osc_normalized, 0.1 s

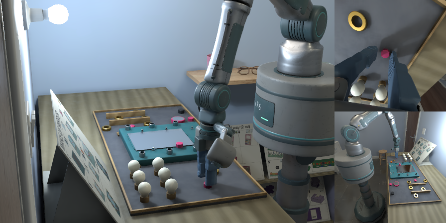R 482 306 36, 0 4 -100, -8 100 4, 32. Base. Camera 948 1399 663, -28 -90 -34, -96 29 1

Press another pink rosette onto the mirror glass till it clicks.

[0.002, -0.004, -0.034, 0.000, 0.000, 0.000, 0.28, 0.000, 0.000, 0.000]
